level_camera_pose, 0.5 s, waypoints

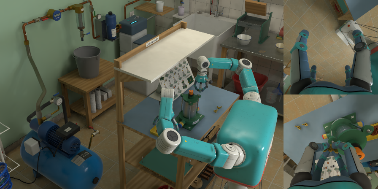R 403 1246 1960, 0 100 0, -98 0 19, 12, tips 0 -13 122, 12 0 122, 0 12 122, -13 0 122. L 133 1174 1462, 0 100 0, 47 0 88, 126, tips 0 73 123, 73 0 123, 0 -73 123, -73 0 123. Base. Camera 1486, 0 55 84, 100 0 0
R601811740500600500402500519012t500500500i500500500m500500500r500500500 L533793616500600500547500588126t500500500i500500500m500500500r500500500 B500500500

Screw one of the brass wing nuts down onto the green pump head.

R599815740499600500401499514000t500509496i487500493m500488493r513500493
